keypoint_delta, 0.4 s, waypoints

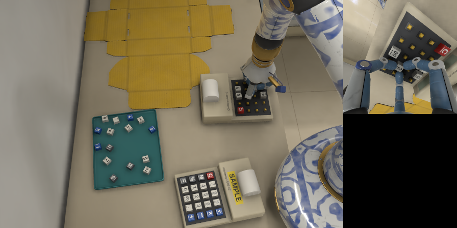R 216 943 593, 0 100 0, -100 0 -4, 17, tips 0 -16 132, 14 8 132, -15 8 132. Base. Camera 974, -4 88 48, 100 4 0

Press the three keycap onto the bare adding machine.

R498481499506500501494500500t500497500i503501500m497501500 B500500500
